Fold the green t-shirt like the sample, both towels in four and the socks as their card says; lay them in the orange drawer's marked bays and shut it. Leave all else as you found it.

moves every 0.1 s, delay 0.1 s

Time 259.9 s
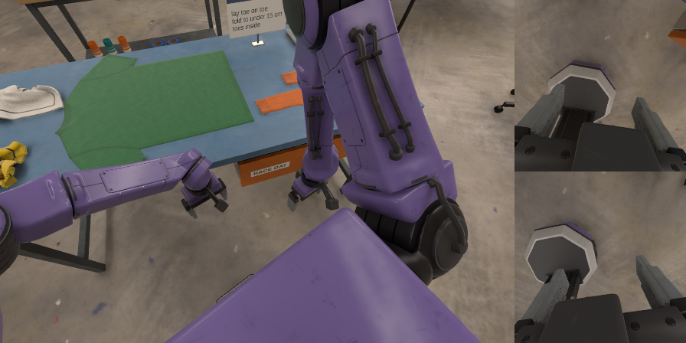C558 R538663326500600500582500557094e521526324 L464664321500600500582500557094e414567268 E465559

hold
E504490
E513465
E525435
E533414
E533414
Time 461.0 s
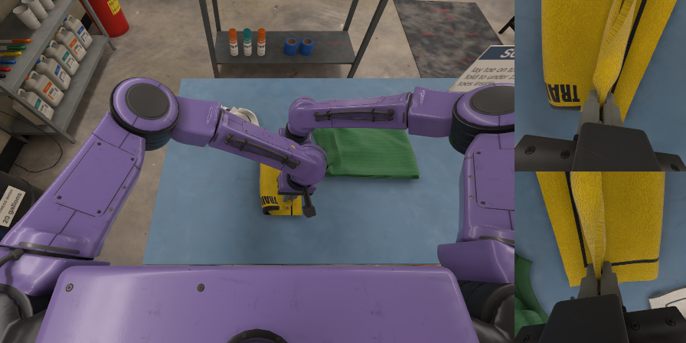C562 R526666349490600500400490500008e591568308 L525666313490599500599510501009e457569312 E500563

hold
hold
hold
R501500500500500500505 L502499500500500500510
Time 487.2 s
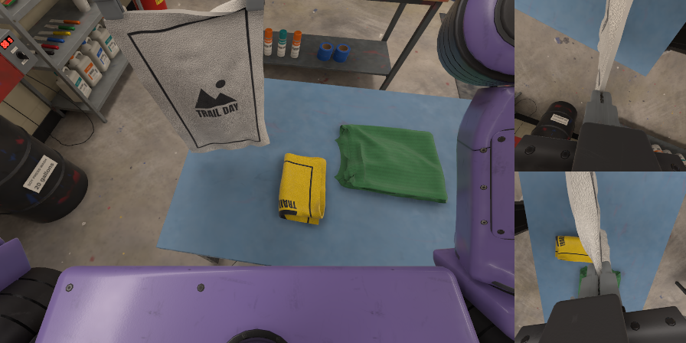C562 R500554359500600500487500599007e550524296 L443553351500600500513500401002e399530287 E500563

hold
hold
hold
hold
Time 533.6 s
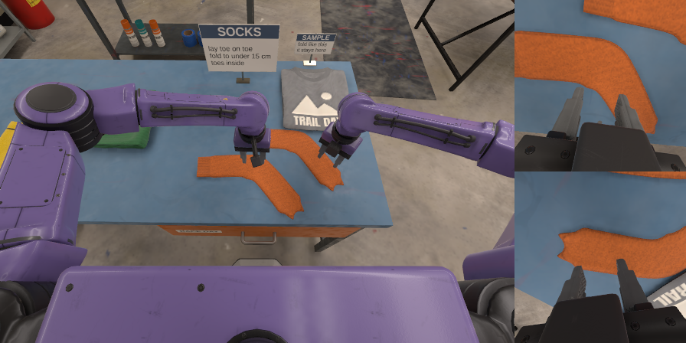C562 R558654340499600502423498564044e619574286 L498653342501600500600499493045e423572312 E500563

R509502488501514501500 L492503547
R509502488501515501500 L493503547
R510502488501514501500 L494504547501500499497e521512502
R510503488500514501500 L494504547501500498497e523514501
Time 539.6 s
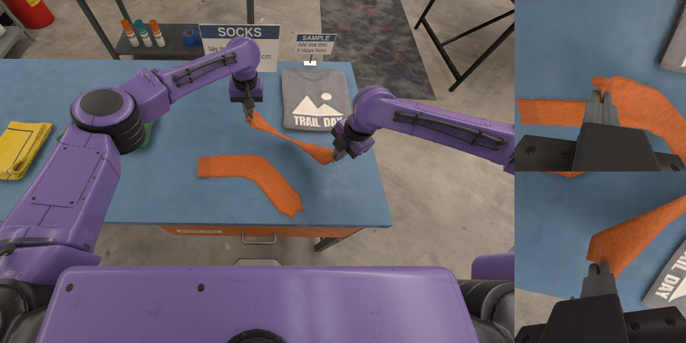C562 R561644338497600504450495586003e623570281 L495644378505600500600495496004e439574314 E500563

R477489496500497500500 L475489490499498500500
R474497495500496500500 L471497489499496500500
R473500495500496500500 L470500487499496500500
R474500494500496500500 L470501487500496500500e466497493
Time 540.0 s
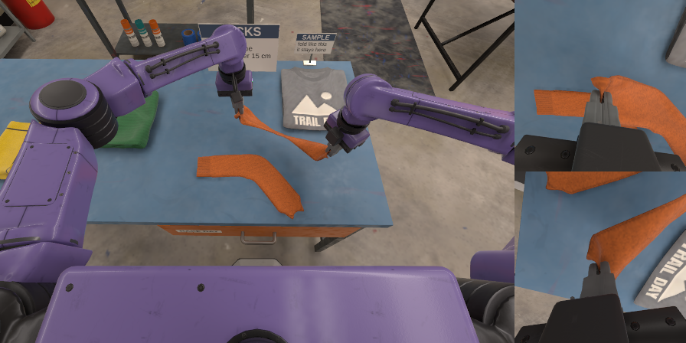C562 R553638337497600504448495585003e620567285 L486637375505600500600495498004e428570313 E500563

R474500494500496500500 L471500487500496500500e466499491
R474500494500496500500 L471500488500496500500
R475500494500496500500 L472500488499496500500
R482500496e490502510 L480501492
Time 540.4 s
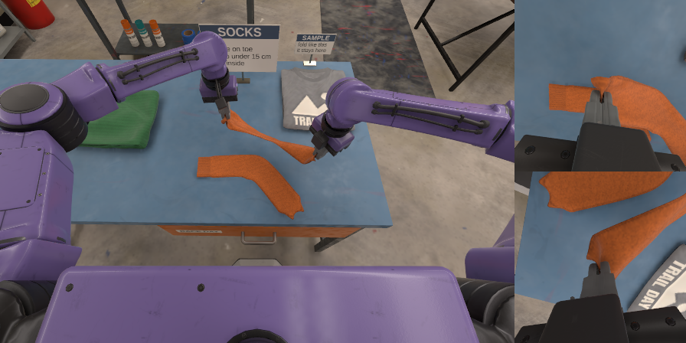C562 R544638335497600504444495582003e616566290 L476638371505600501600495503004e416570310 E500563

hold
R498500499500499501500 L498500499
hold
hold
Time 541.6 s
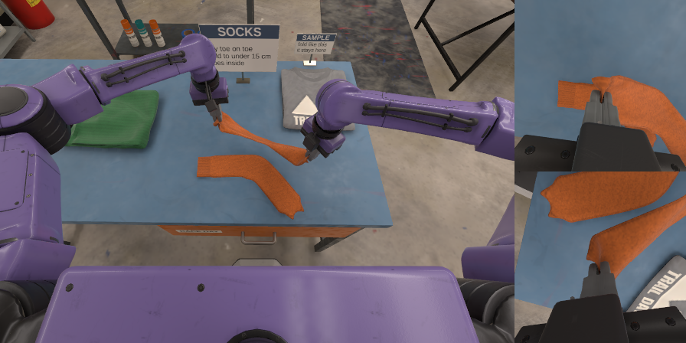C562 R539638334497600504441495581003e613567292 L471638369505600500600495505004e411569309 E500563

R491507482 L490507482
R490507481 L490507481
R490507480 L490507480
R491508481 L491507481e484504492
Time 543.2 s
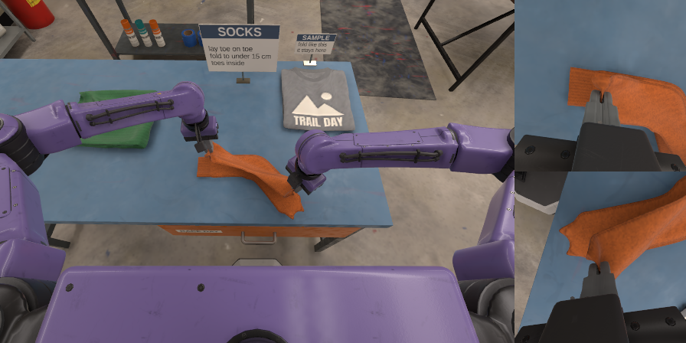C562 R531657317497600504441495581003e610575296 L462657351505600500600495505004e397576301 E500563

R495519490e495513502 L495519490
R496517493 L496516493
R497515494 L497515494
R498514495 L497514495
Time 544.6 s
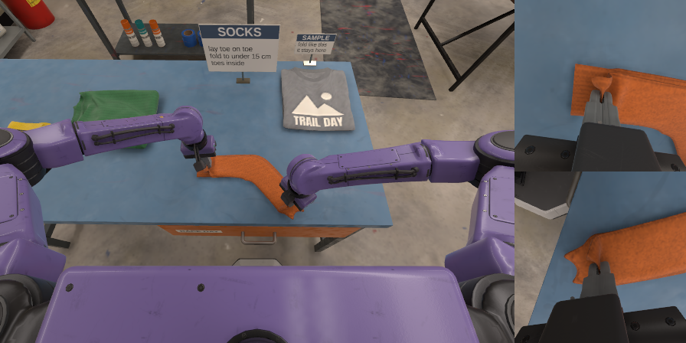C562 R528670311497600504441495581003e606583298 L459670346505600500600495505004e395581298 E500563

R504503501500500499510 L499503499500500500510
R505502499500500499507 L496502499500500501507
R504500496500500500513 L494500499500500500512
R504499495 L493499500
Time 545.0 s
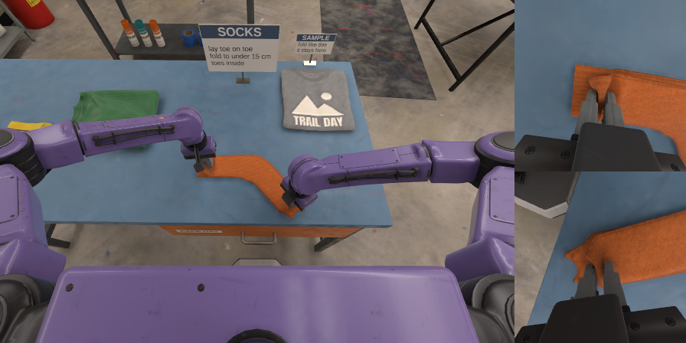C562 R529671311497600504441495581010e606583297 L459671345505600500600495505011e395581298 E500563

R504499494500500500511 L493499499500500500511
R504500494 L493499499
R505500494500500500510 L493500499500500500510
R505500494 L493500500
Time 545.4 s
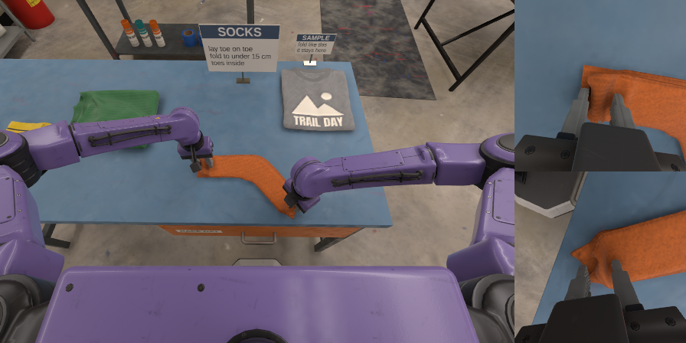C562 R530671309497600504441495581032e608582296 L456670345505600500600495505032e394581297 E500563

R506499492 L491499500
R507499490 L488499499
R509499487 L484498499
R510499486e511502489 L482499498
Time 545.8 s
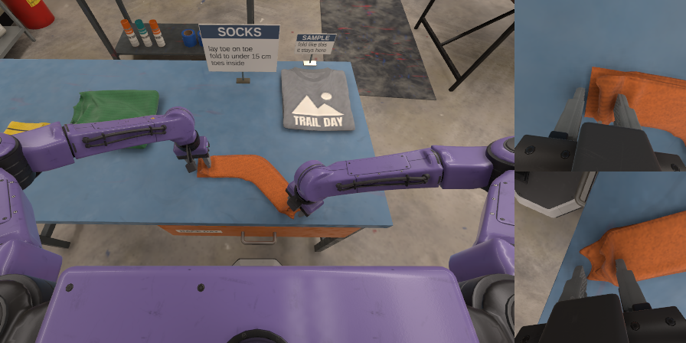C562 R532671307497600504441495581042e610582294 L453670345505600500600495505042e392580296 E500563

R508496489 L486496499
R503491496 L495491499e495499495
R499486502 L503485500
R496483505 L507483501
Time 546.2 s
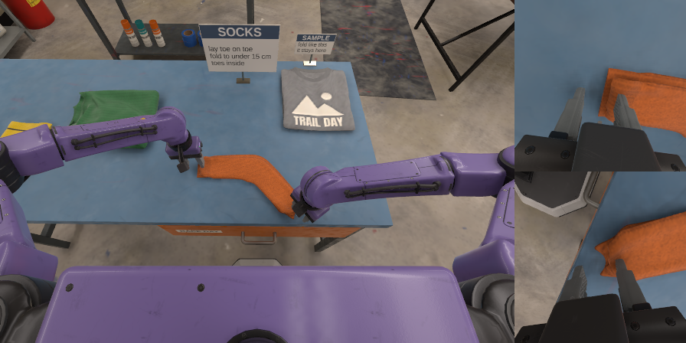C562 R535669303497600504441495581042e614582291 L448669345505600500600495505042e389579293 E500563

R497486505 L505486501
R498491503
R499497501
hold
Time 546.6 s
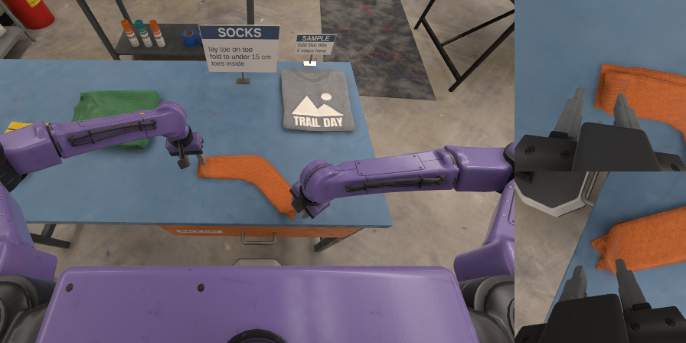C562 R534665305497600504441495581042e613579292 L450664345505600500600495505042e389578293 E500563

hold
hold
R497503503501499500504 L505504500
R493506505501499501508 L509507500500500499500
R490509508502498501500 L513510500500501498500
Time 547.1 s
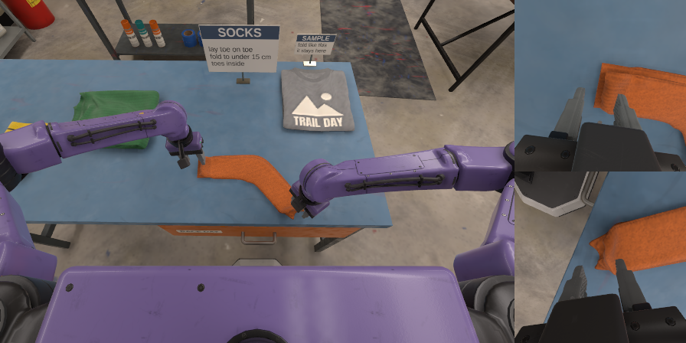C562 R534665305497600504441495581042e613579293 L450665345505600500600495505042e389578294 E500563

R491509508 L512511500500501497500
R494510506501499501500 L509511500
R497510503e498509500 L504510500
R499511501 L501510499
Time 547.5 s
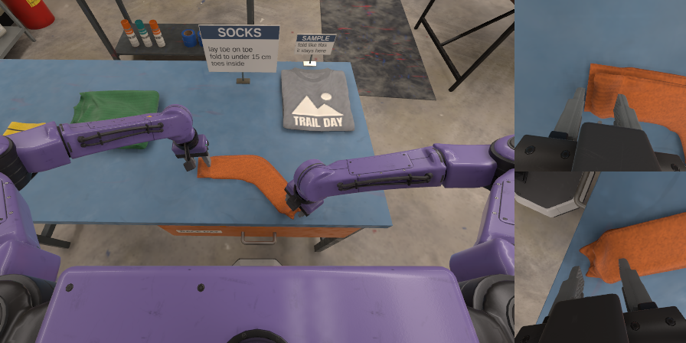C562 R531668307496600506440493580050e610581295 L454668345508600500600492504042e391580295 E500563

R500511500 L500510499
R500511500 L500510500
R500511500 L500509500
L500507500
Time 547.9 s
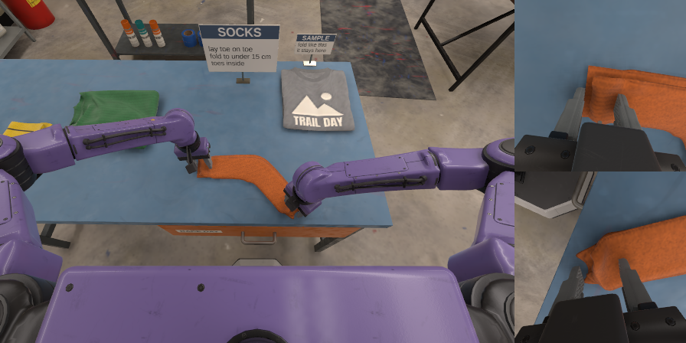C562 R530672308495600506440492580050e609584295 L455672345508600500600492504042e392581296 E500563

R500503500501500500492 L500503500501500500494
R499503501 L501502500
R498503503500500500490 L503502501500500500495
R497502505500500500493 L504502501
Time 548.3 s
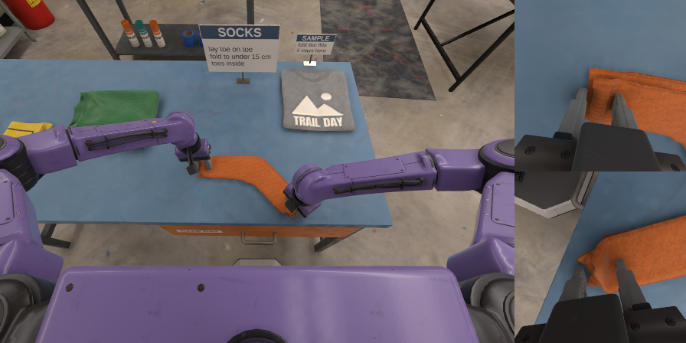C562 R530673308496600507440492579042e609584295 L455673345508600501600492504036e393582296 E500563

R497502506500500500490 L505502501500500500494
R497502506 L505502500
R497502505500500501493 L505501500500500500493e502504501
R497502505 L505501500
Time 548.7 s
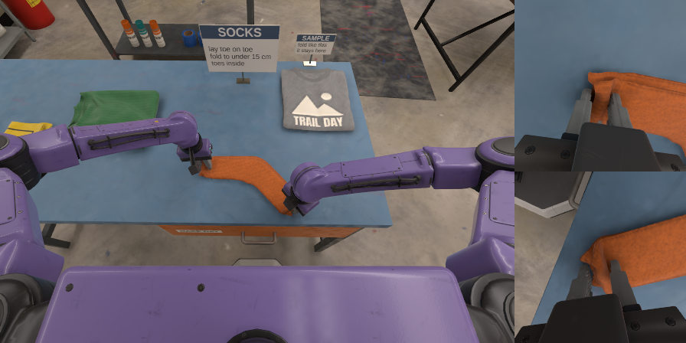C562 R529673309496600507440492579028e608584296 L456673345508600501600492504025e393582297 E500563

R497502505500500500493 L505501501499500500494
R497502505 L504502501
R497502505499500500494 L504502501500500500496
R497502505499500500500 L504502500
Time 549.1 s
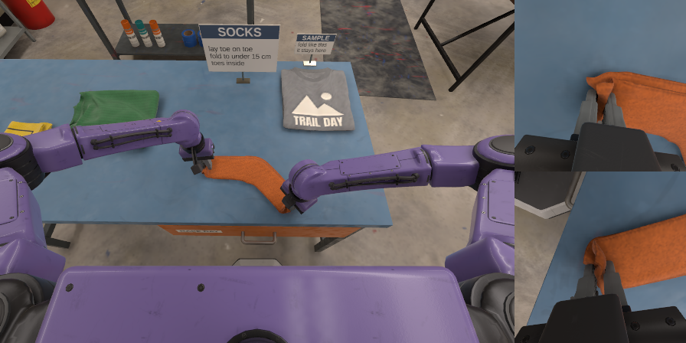C562 R528673311495600507440492579014e607584297 L458673345508600500600492504013e394582298 E500563

R497502505 L504501500
hold
hold
L501502500
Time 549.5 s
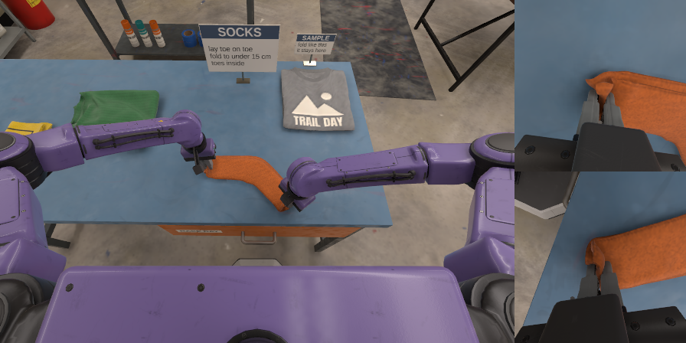C562 R527673312495600506440492579008e606584298 L459673345508600501600492504009e395582298 E500563

L501502500500500500495
L501502500500500500495
hold
hold
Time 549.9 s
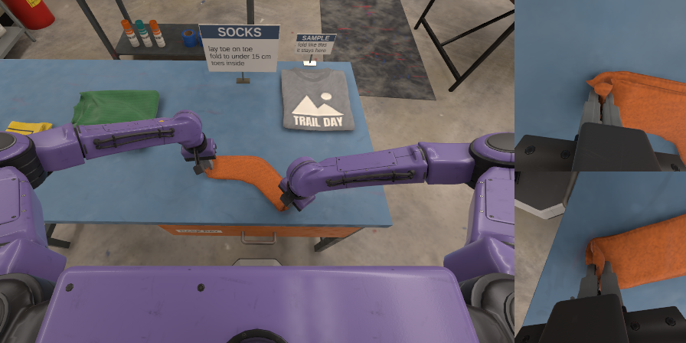C562 R527673312495600506440492579008e606584298 L459673345508600501600492504007e395583298 E500563

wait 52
R499497502499500499500
R498490504498499498500
R497485505497499498500
R496482505497498497500e494491506
R494482508495499496500e491492508
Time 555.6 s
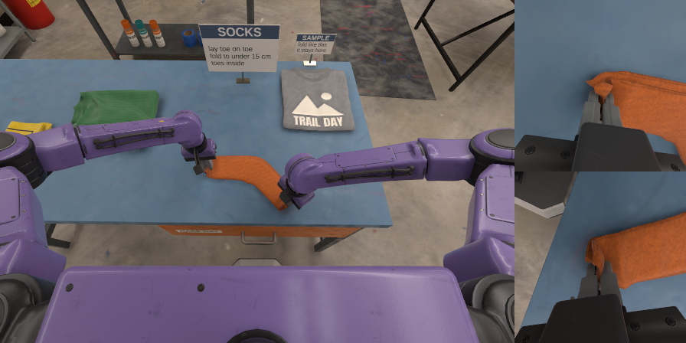C562 R526670313497600504439494579008e605582299 L459673345508600501600492504007e395582298 E500563

R491482511494500495500
R489482514493500495500
R488483515493500494500
R487486517493500494500
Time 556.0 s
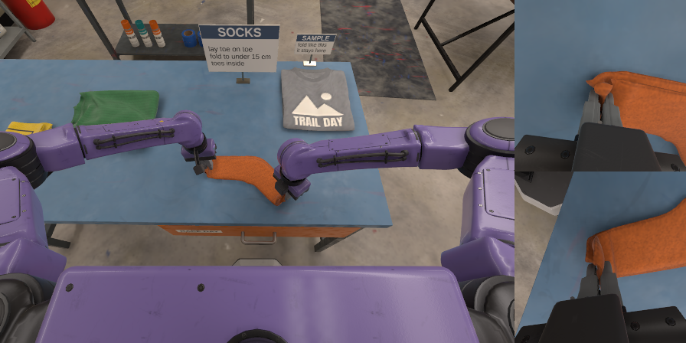C562 R524664316502600498438503579008e600579303 L459673345508600501600492504007e395583298 E500563

R485491518492500494500
R485494519492500494500
R484497519492500494495
R485502519492500494500
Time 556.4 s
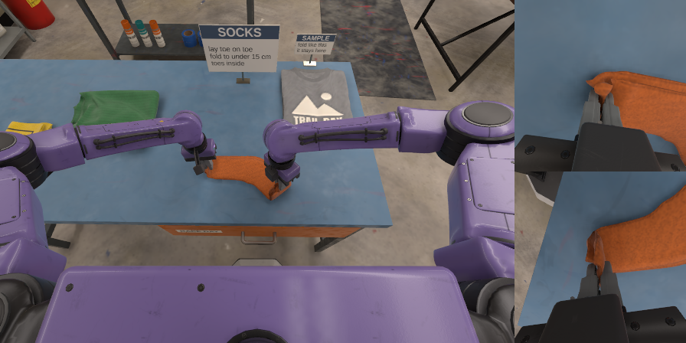C562 R519660322509599489439514578008e590576308 L459673345508600501600492504007e395583298 E500563

R486507518492500494500e466509509
R487512517492500494500e465513507
R487513516493500494500e465514505
R489513514494500495500
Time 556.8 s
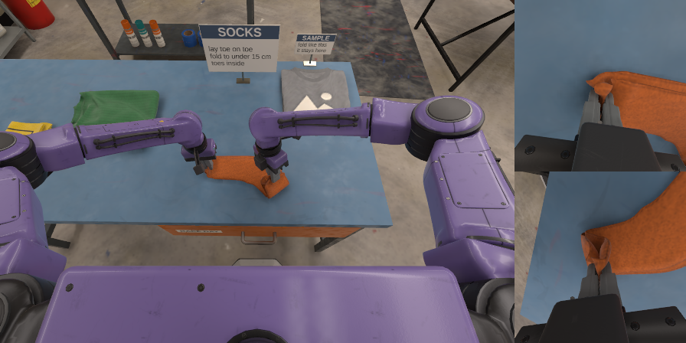C562 R514662329516596479440527576007e578578312 L459673345508600501600492504007e395582298 E500563

R492514510495500495500
R494514508495500496500
R495514506496500497500
R497509505497500498500
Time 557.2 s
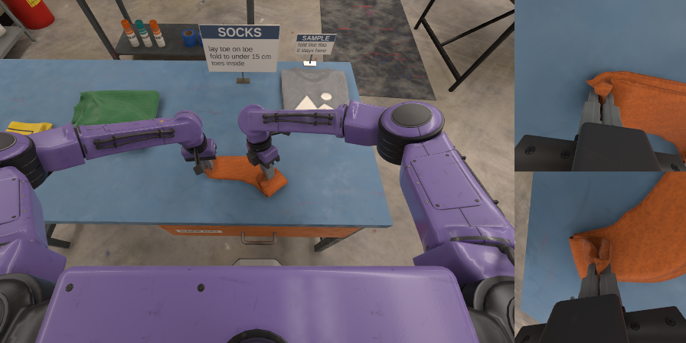C562 R511667333522593472442536573006e567583313 L459673345508600501600492504007e395583298 E500563

R499505502499500499500
hold
hold
hold
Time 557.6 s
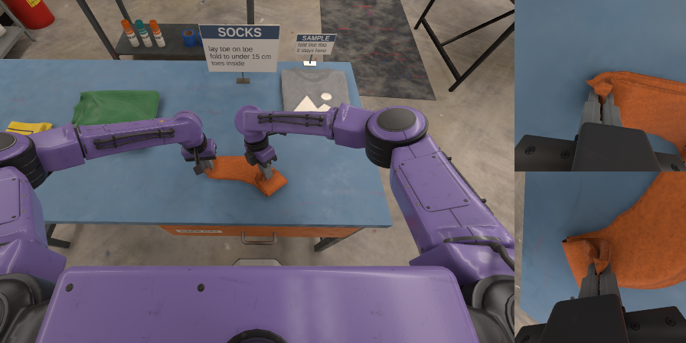C562 R510669334524592469443539572006e564584312 L459673345508600501600492504007e395583298 E500563

hold
hold
R499502501502500501500
R498503502503500503510
R498503503505500504504
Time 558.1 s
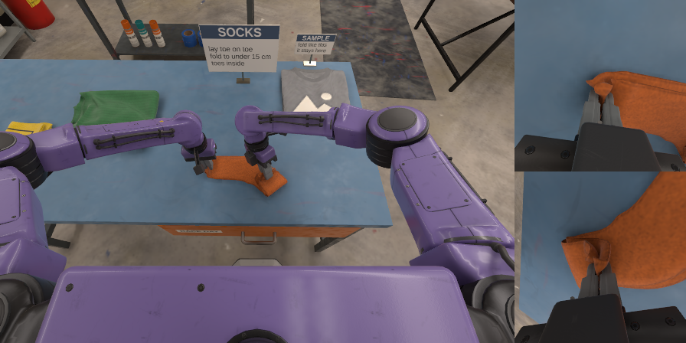C562 R510669334523593471443537573006e564584312 L459673345508600501600492504007e395583298 E500563

R497502504506500505505
R497501505507500505500
R496500505507500505518
R497500505507500506500
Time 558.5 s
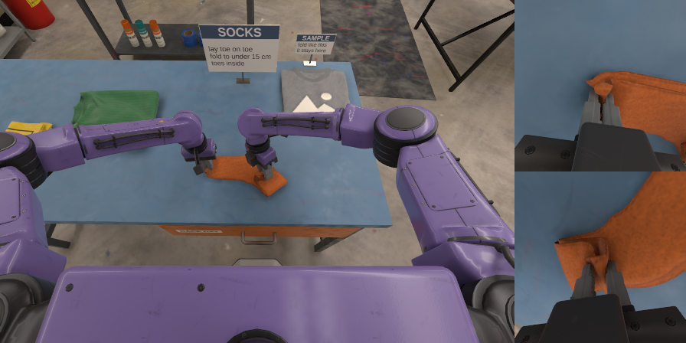C562 R509670335518596478441529575030e567584312 L459673345508600501600492504007e395583298 E500563

R496500505507500506500
R496500506506500505500e511503498
R494499507505500504500
R494498508505500504500
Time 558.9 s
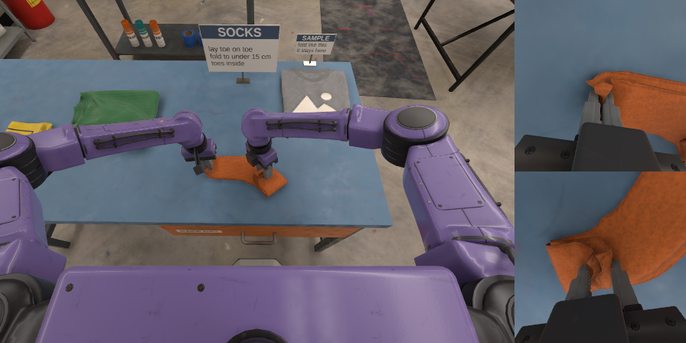C562 R507670337512598485439519577030e571583312 L459673345508600501600492504007e395583298 E500563

R493497508505500504504
R494497508505500504500
R494496507505500504504
R497490504505500505500
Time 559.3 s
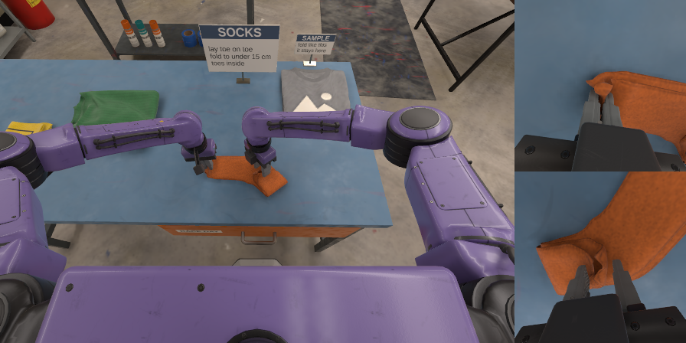C562 R505669340507599491439511578039e572584312 L459673345508600501600492504007e395583298 E500563

R501484499505500505504
R504479496505500504500
R506479493505500504500
R511485487505500504500e528492494
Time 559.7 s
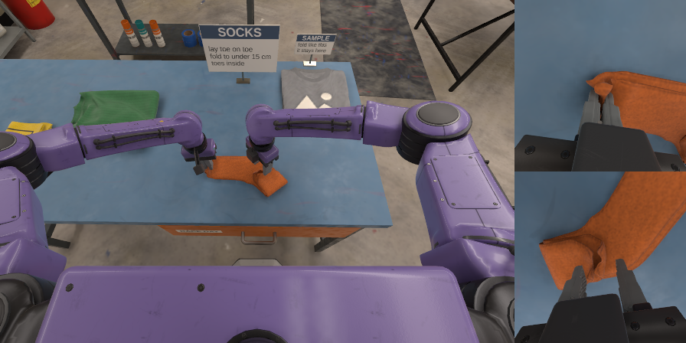C562 R505663340502600498438503578042e577581312 L459673345508600501600492504007e395583298 E500563

R516493480505500504504
R521499474505500504500
R521500474504500504500
R515500481503500503500
